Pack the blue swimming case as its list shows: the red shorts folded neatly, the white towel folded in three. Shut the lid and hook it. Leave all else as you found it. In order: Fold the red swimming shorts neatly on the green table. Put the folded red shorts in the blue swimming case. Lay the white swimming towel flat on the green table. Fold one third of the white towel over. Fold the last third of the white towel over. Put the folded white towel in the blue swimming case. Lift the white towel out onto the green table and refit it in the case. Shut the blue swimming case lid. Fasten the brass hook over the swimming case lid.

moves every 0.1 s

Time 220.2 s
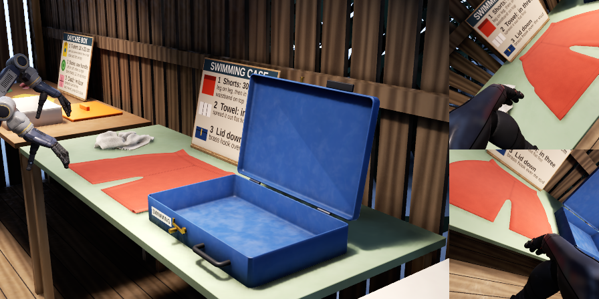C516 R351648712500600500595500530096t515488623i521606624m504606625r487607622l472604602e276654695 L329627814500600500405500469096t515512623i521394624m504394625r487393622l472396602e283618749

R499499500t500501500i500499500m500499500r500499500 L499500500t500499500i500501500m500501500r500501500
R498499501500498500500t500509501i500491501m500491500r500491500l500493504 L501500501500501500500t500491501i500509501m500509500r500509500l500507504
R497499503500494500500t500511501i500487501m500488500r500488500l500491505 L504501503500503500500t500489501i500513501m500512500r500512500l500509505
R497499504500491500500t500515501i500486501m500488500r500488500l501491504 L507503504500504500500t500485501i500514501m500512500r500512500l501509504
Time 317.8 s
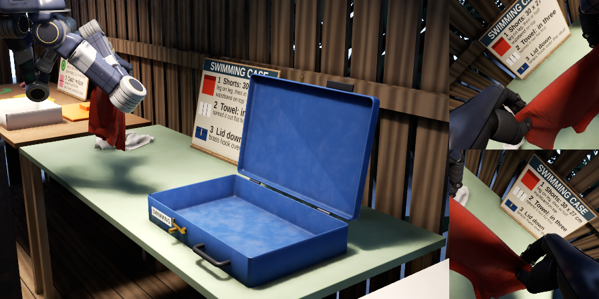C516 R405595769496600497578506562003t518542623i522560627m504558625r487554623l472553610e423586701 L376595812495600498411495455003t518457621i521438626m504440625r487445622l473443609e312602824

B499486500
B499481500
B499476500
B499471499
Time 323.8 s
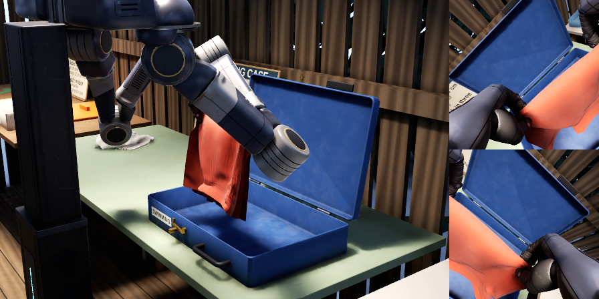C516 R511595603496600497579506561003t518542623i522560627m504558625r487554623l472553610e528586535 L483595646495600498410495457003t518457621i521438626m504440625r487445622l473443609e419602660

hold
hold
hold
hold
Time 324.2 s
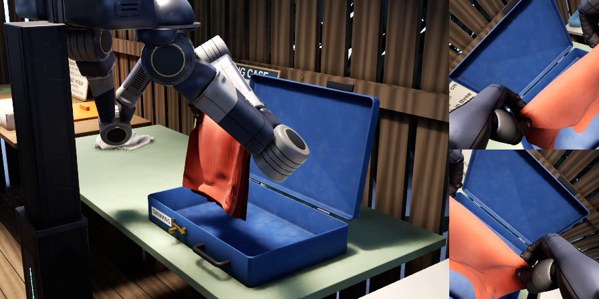C516 R511595603496600497579506561003t518542623i522560627m504558625r487554623l472553610e528586535 L483595646495600498410495457003t518457621i521438626m504440625r487445622l473443609e419602660

hold
hold
R502502493e503496488 L502502493
R505504486e505492474 L505505486
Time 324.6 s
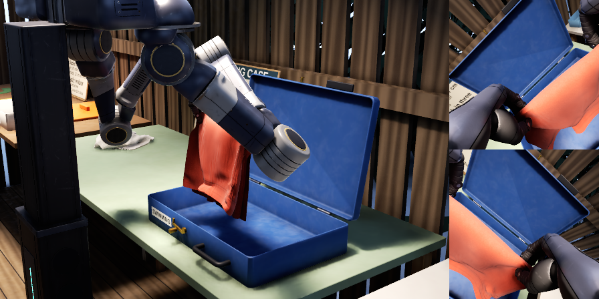C516 R512595602496600497579506561003t518542623i522560627m504558625r487554623l472553610e528586533 L483595645495600498410495457003t518457621i521438626m504440625r487445622l473443609e419602660

R508507481e503490466 L507507481
R508510480e499491461 L508509479
R507512480e492496461 L508512480
R506514482e486501463 L507514482
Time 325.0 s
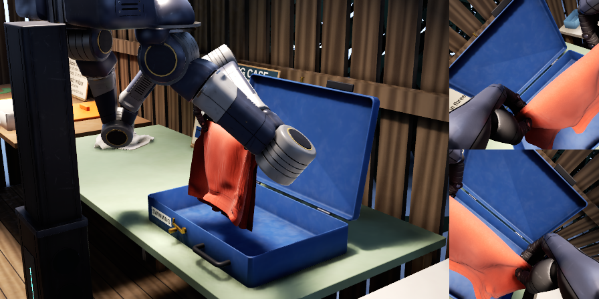C516 R516600594496600497579506561003t518542623i522560627m504558625r487554623l472553610e527583517 L487599637495600498410494457003t518457621i521438626m504440625r487445622l473443609e421603657

R504516486 L504517485
R503517489 L503518489
R502519491 L502520492
R501521493 L501522493
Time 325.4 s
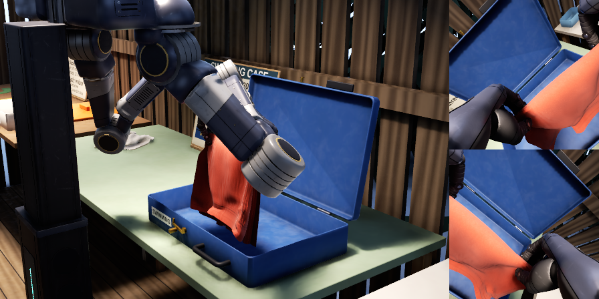C516 R518608589496600496579506561003t518542623i522560627m504558625r487554623l472553610e520584504 L490608632495600498410494457003t518457621i521438626m504440625r487445622l473443609e417606650

R500522494 L500522495e478508480
R500521495 L499521496e479506482
R500519498 L499519498e482504488
R499516499 L499516499
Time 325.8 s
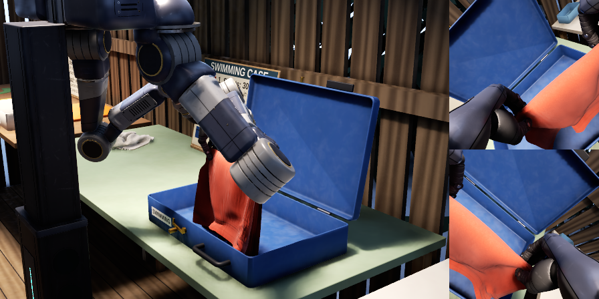C516 R518617587496600496579506561003t518542623i522560627m504558625r487554623l472553610e515583497 L490617630495600498410495457003t518457621i521438626m504440625r487445622l473443609e408609643

R498509499 L499509500
R499502500
R499499500
hold
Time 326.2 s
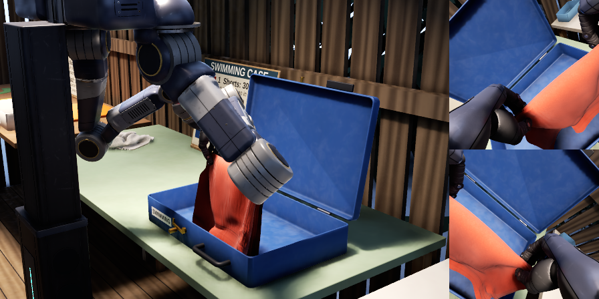C516 R518620587496600496579506561003t518542623i522560627m504558625r487554623l472553610e514583496 L490620630495600498410495457003t518457621i521438626m504440625r487445622l473443609e407609643

hold
hold
hold
hold
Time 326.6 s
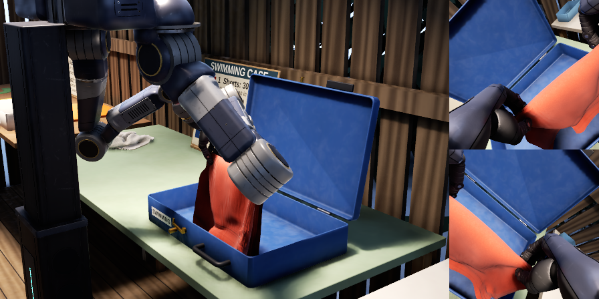C516 R518620587496600496579506561003t518542623i522560627m504558625r487554623l472553610e514583496 L490620630495600498410495457003t518457621i521438626m504440625r487445622l473443609e407609643

hold
hold
hold
hold
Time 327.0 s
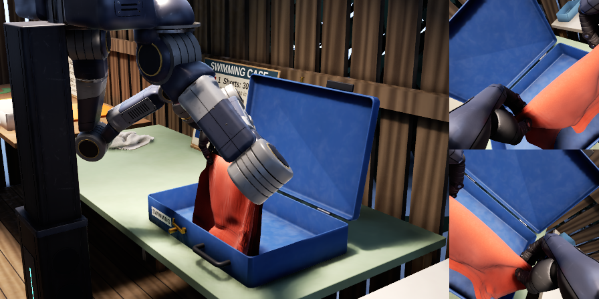C516 R518620587496600496579506561003t518542623i522560627m504558625r487554623l472553610e514583496 L490620630495600498410495457003t518457621i521438626m504440625r487445622l473443609e407609643

hold
R494500497 L493500496500499499500
R490501495 L488502494500498499500
R491502495 L489503495
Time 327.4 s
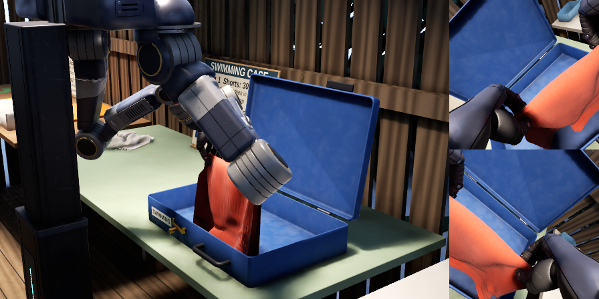C516 R517620586495600496579506561003t518542623i522560627m504558625r487554623l472553610e514583495 L489620629496600498410495456003t518457621i521438626m504440625r487445622l473443609e405608646

R494504497 L493504497
R499506500 L499506500499500501500
R505508503 L505508504
R509511506499500501500 L509510506499500502500
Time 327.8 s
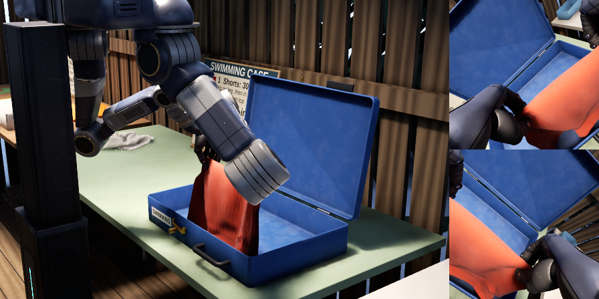C516 R516623586496600496579506561003t518542623i522560627m504558625r487554623l472553610e513583495 L488623628495600497411494455003t518457621i521438626m504440625r487445622l473443609e404607648

R511512508499500502500 L511512508
R514514510499500502500 L514514510499500501500
R516515512499500501500 L516516512500500501500
R518517513499500501500 L518517513500500501500
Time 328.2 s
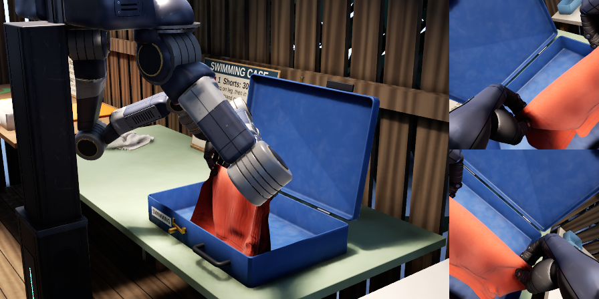C516 R523630590493600494579509561003t518541623i522560627m504558625r487554623l472553610e515585499 L494630633492600496411491455003t518457621i521438626m504440625r487445622l473443609e406608644

R520518514499500501500 L520518514499500501500
R521519514499500501500 L521519514499500501500
R520521515e508502514 L521521515500500501500
R520523515499500501500 L521522515500499501500
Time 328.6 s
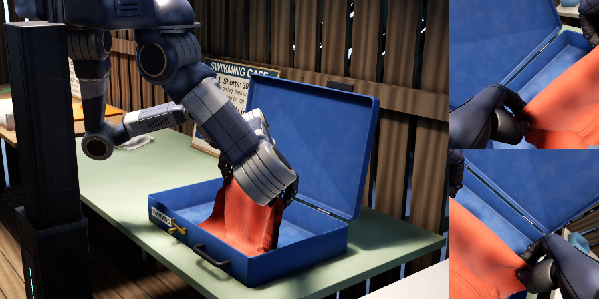C516 R532639597491599493579512561003t518541623i522560627m504558625r487554623l472553610e517587505 L504639639489599495411488456003t518457621i521438626m504440625r487445622l473443609e412608646

R521523515 L521523515499499501500
R521523514 L521524515
R520524513500500500500 L520524515500500500500
R520524514499500501500 L520523514500500500500
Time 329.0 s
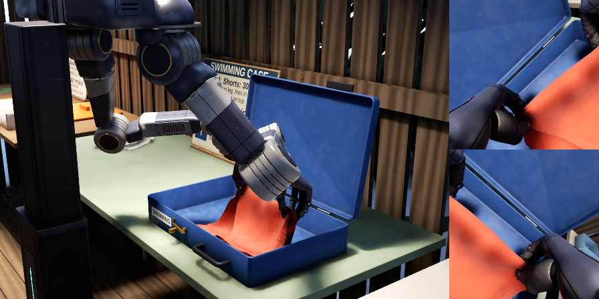C516 R541650603489599491578514561003t518541623i522560627m504558625r487554623l472553610e520588513 L513650646488599494412486455003t518457621i521438626m504440625r487445622l473443609e419605653

R520523514 L520523514500500501500
R519523513500500500500e508500520 L519523514
R518523512500500500500e508499519 L517523513499500500500
R515520510e506500518 L514521511
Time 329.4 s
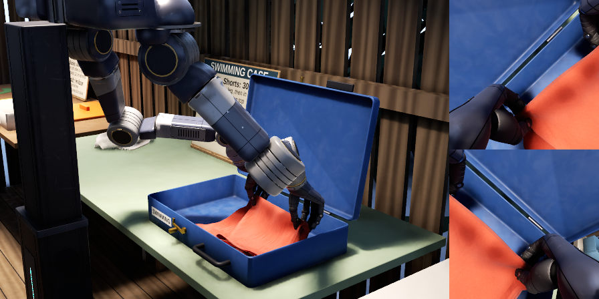C516 R550661609488599490578516560003t518541623i522560627m504558625r487553623l472553610e523589522 L522661652486599493412484456003t518457621i521438626m504440625r487445622l473443609e428601657

R511518508 L511518509
R509516506 L509516507
R508515505 L508515505
R506514504 L506513504
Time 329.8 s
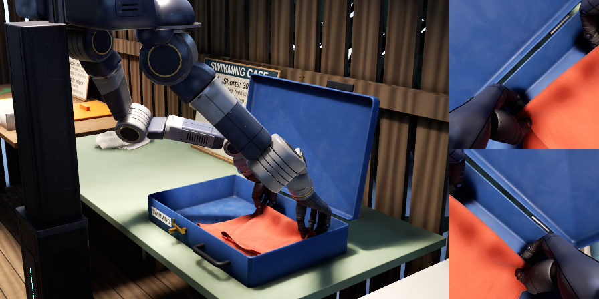C516 R555668613488599490578516560003t518541623i522560627m504558625r487553623l472553610e524589528 L527669655486599492412484456003t518457621i521438626m504440625r487445622l473443609e433600658

R504512503 L504512503
R502507502 L502507502
hold
hold
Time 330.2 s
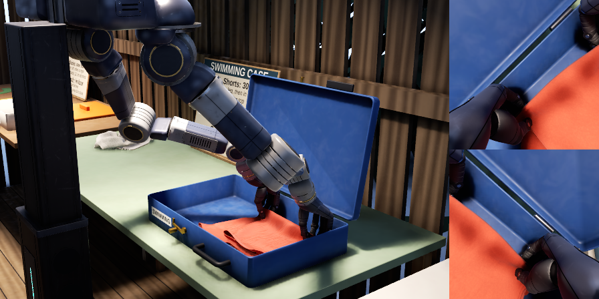C516 R557672614488599490578516560003t518541623i522560627m504558625r487554623l472553610e524590531 L528672656486599492412484456003t518457621i521438626m504440625r487445622l473443609e435599658

hold
L499500500t500482492
R499501500t499513494i498487495m500497498r500503499l499505500 L499501500t499490496i499511496m500503498r500496500l499496501
R499502500t497495500i499501498m500506499r501508499l500510500 L499501500t498507501i500500499m500495499r500491500l499489501
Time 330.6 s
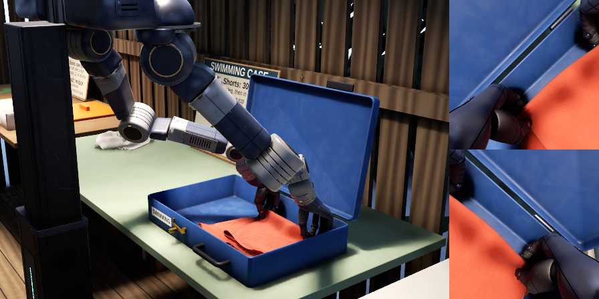C516 R557672614488599490578516560003t518541623i522561627m504558626r487554623l472554610e524590531 L528672656486599493412484456003t518457622i521438626m504440625r487444622l473443609e435599658

Rt497482502i499510499m500512500r500519500l500517500 Lt497519503i500492500m500490500r500486500
Rt497480502i500511499m500512500r501515499l500513500 L499500500501500499500t497521503i500490500m500490500r500490500l499488500
R498500499501500499500t498481501i500511499m500509500l500509500 L498500499t498519502i500490500r500491500l501492499
Rt499488500i500504500m500503500l501506500 L498500499t500507500i500496500
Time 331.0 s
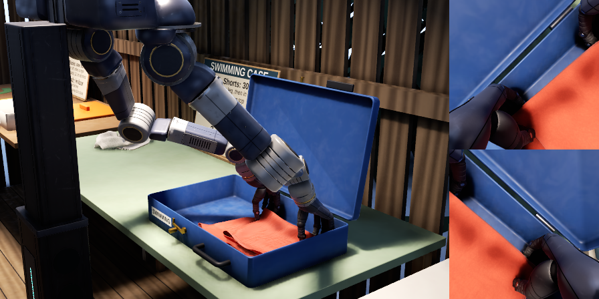C516 R557673614488599490578515560030t515525624i521570625m504570625r487571622l472569610e523590530 L528673657487599493412485456030t515475624i521430625m504430625r487432622l471430610e435599657

R499499499501500499500t500496500i499500500 L498500499500500499500t500501500i500499500r500497500
Rt500502500 Li500501500
R499500500500500499500t501508500i499500500r500496500l500497500 L499499500501500499500
R498500500501500499500t501512499i500498500m500499500 L499499500t500499500i500501500
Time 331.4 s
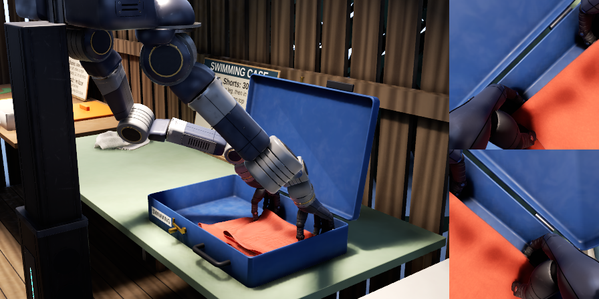C516 R557673614489599492578514561037t515520624i520572625m504572625r488572621l473574610e523591530 L528673656488599494412486455036t515478625i521428625m504428625r487428622l473427609e434600657

R498499499501500499500t501514497i500496499m500497499 L499499499501500498500e500499502
R498494499501500498500t500510498r500498500l500498499 L499494499
R498489500501500498500t500503500r500497500l500497500 L498489500501500498500
R498484500502500498500t500498501i501500500m500499500l500498500 L497484499501500497500
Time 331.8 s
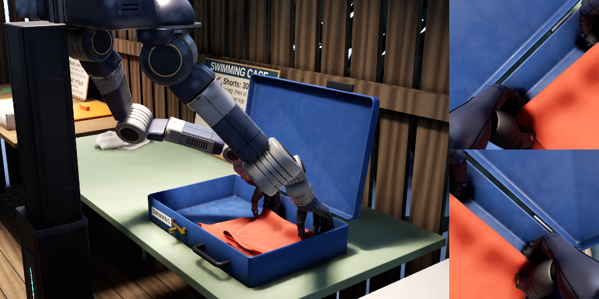C516 R556671614492599493579511561020t516533622i520568624m504569624r488567621l473569609e522591528 L528671656491599495411489455035t515478625i521428625m504428625r487428622l473426609e433600658

R498479499502500497500t500496501l500498500e503496491 L497480499501500497500
R496478498502499497500t499490501i500503501m500503501r500506500l500506500 L496479498501500498500
R493479497m500503501 L494479495501501498500
R486479494501496499500i500502501 L490478490501502498500
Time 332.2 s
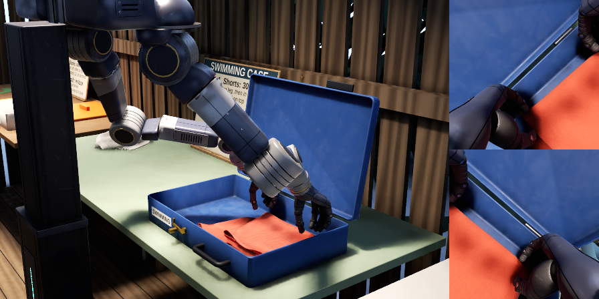C516 R555662613495600496579506562031t515525624i521571625m504571625r488570621l472572610e522590523 L527662655495600497411494456035t515478625i521428625m504428625r487428622l473426609e428602657

R480478491501494498500 L484479485501503498500
R475481487501493499500 L479482481501504499500e480507492
R472485486501492499500e494496478 L476486479501505499500e478508489
R472491486501493499500e493497479 L475491478500505499500
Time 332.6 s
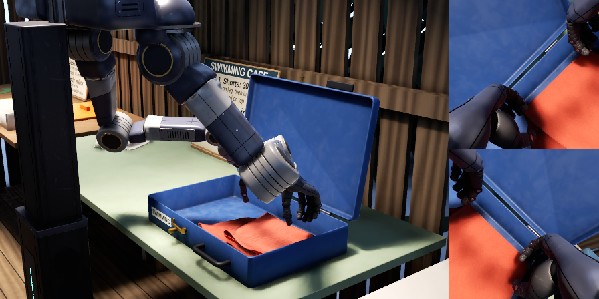C516 R545654608498600498572503570034t514523624i521571626m504571625r488572621l472574609e519590513 L519654648497600499408497461035t515478625i521428625m504428625r487428622l473426609e418605653

R472495486501494499500e491498480 L475496478500504499500
R471497486501494500500 L475498478501504499500e475509471
R472498485501494500500 L476498478501504499500e477504483
R471499484501495499500 L476497477500504499500e481496511
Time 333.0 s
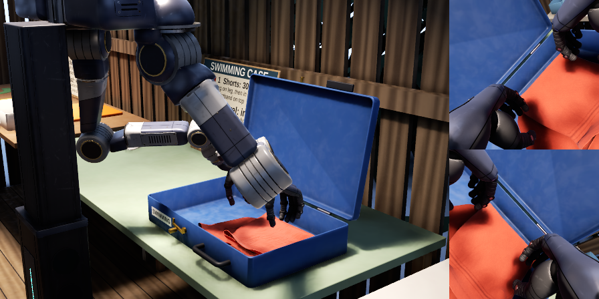C516 R534652603499600499566501575034t514523624i521571626m504571625r488572621l472574609e515589504 L510652639499600500406499466035t515478625i521428625m504428625r487428622l473426609e407609642

R469499484500495499500 L473499476500504499500e483489531
R473499487500496500500 L474501480500504500500
R485499493500498500500 L484501489
hold
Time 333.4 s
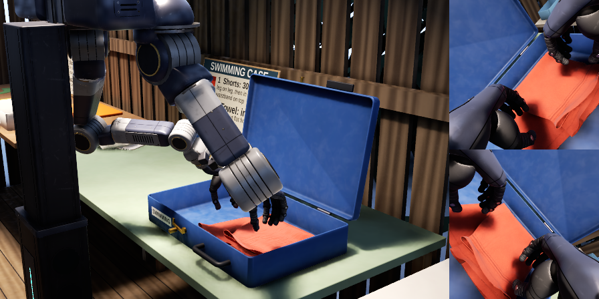C516 R523652596501600500561500579034t514523624i521571626m504571625r488572621l472574609e510588497 L500652630501600500404501471035t515478625i521428625m504428625r487428622l473426609e401605652

hold
hold
hold
R500489502t501497501i500502500m500502500r500502500l500502500 L498489507500499500500t500502500i500498500m500498500r500497500l500497500
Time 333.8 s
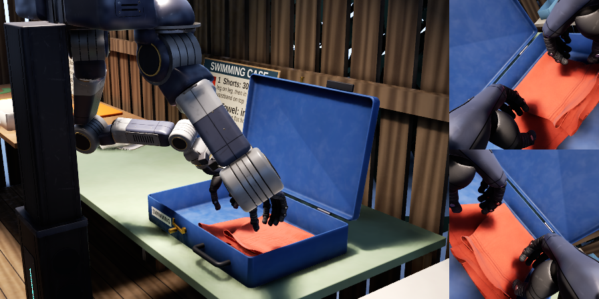C516 R523652596500600500561500580034t514523624i521571626m504571625r488572621l472574609e510587497 L500652630500600500404500471035t515478625i521428625m504428625r487428622l473426609e401605652

R501478504t501492501i500508500m500508500r500508500l500508500 L497477515500498500500t500508500i500492500m500492500r500492500l500493500
R502472507t500492500 L497472523500497500500l500493500
R504471510 L498471528500497500500i500495500m500495500l500495500
R506474513 L498474533500497500500
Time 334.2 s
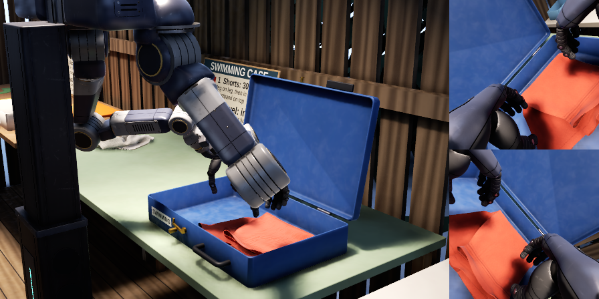C516 R524642599500600500561500580048t515515625i521578626m504579625r488579621l472581610e514586500 L499642637500600500405500468048t515485625i521421625m504421625r487421622l473420609e400604654

R507479515 L498479537500497500500l500499500
R509483517 L497484541500497500500
R511486520 L497486543500497500500
R512489522 L498488545500497500500
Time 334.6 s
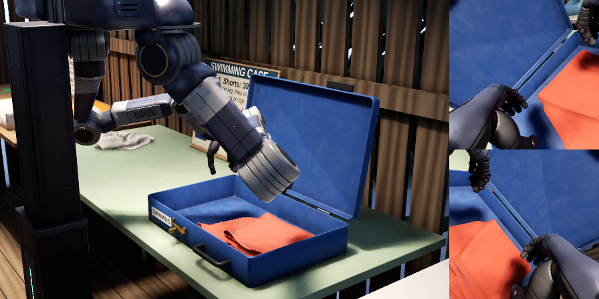C516 R529633607500600500561500580050t515514624i521579626m504579625r488580621l472582609e520586508 L498633657500600499407500463050t515486624i521421625m504421625r487420622l473419609e398600660

R513491523e516496524 L498490546500497500500
R514493523 L498493546501497499500
R514494523 L498495543501498499500
R513496520 L498497538500498500500
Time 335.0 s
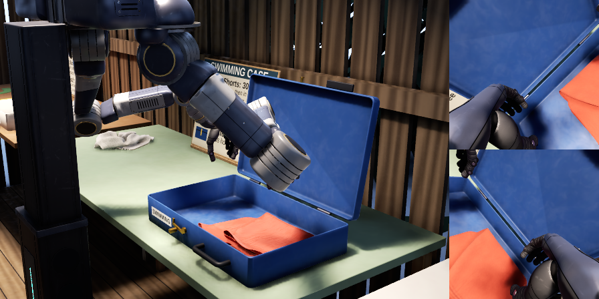C516 R535630618500600500561500580050t515514624i521579626m504579625r488580621l472582609e526585518 L498630677500600500409500460050t515486624i521421625m504421625r487420622l473419609e396596667

R511498516 L499498531
R506499509 L499498517
L499499505
hold
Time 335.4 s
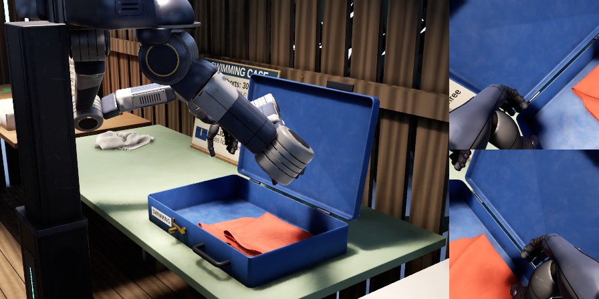C516 R538629623500600500561500580050t515514624i521579626m504579625r488580621l472582609e528584523 L497630686500600499409500459050t515486624i521421625m504421625r487420622l473419609e396593670

hold
hold
hold
R500500499 L500500498
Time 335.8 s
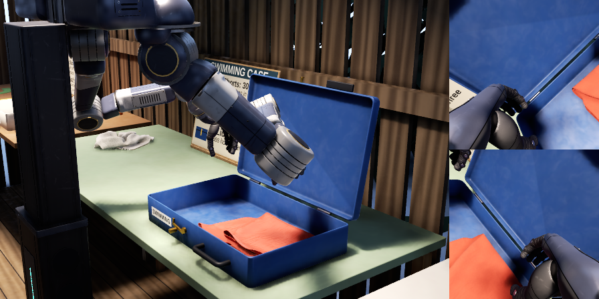C516 R538629623500600500561500580050t515514624i521579626m504579625r488580621l472582609e528584523 L497630686500600500409500458050t515486624i521421625m504421625r487420622l473419609e396593670

hold
L499500498
hold
hold
hold
